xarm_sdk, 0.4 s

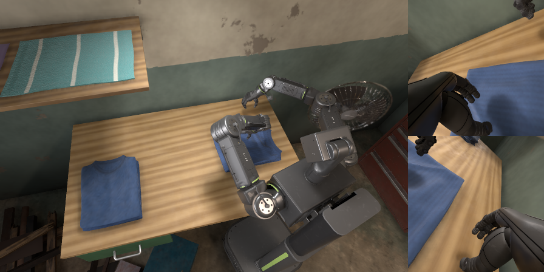R 637 -176 109, -4 -8 -100, 45 89 -9, 41, tips 13 12 104, 17 66 105, 4 66 105, -11 67 102, -24 69 92. L 476 -20 108, -7 -4 -100, -88 -47 9, 42, tips 13 -12 104, 18 -67 105, 3 -67 105, -11 -67 102, -23 -69 92. Base. Camera -96 558 1202, 50 -29 -82, -47 -88 2
right.set_servo_cartesian([636.8, -176.1, 109.5, -174.9, 0.1, 153.0])
right.set_gripper_position(437)
right.move_thumb(12.7, 12.2, 104.4)
right.move_index(17.4, 66.2, 105.2)
right.move_middle(3.8, 66.2, 104.9)
right.move_ring(-10.6, 67.4, 102.3)
right.move_little(-23.5, 68.8, 91.9)
left.set_servo_cartesian([475.9, -20.5, 108.1, 175.1, 0.0, -62.1])
left.set_gripper_position(442)
left.move_thumb(12.8, -12.2, 104.1)
left.move_index(17.8, -66.9, 105.1)
left.move_middle(3.4, -66.5, 105.1)
left.move_ring(-10.8, -67.3, 101.9)
left.move_little(-23.1, -68.9, 91.8)
base.move(0.0, 0.0, 0.0)

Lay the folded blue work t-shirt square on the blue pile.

right.set_servo_cartesian([637.9, -175.9, 108.3, -174.9, 0.1, 153.0])
right.set_gripper_position(439)
right.move_thumb(12.5, 12.0, 104.4)
right.move_index(17.3, 66.4, 105.3)
right.move_ring(-10.6, 67.7, 102.2)
left.set_servo_cartesian([481.3, -19.7, 106.6, 174.9, 0.1, -56.6])
left.set_gripper_position(443)
left.move_thumb(13.0, -12.1, 104.1)
left.move_index(17.8, -67.1, 105.2)
left.move_middle(3.4, -66.6, 105.1)
left.move_ring(-10.8, -67.6, 101.9)
left.move_little(-23.1, -69.5, 91.8)
base.move(-0.1, -0.1, 0.0)
